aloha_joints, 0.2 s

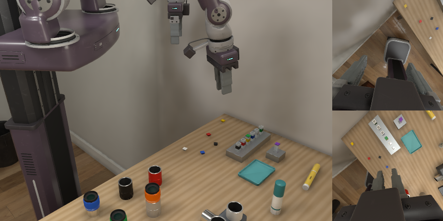R joints -13 36 28 86 12 21 -24, 496 -70 242, 13 11 -99, 45 -89 -4, 21. L joints 5 9 27 125 1 19 -5, 329 210 313, 0 0 -100, 0 -100 0, 94. Torso joints 891. Camera 450 -922 615, -13 87 -47, 99 13 -2
[0.079, 0.150, 0.472, 2.180, 0.009, 0.335, -0.087, 1.00, -0.227, 0.633, 0.488, 1.502, 0.213, 0.374, -0.426, 0.22, 0.891]

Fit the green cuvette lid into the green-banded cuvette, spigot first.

[0.095, 0.132, 0.481, 2.208, 0.000, 0.321, -0.095, 1.00, -0.218, 0.730, 0.478, 1.335, 0.354, 0.409, -0.758, 0.22, 0.891]
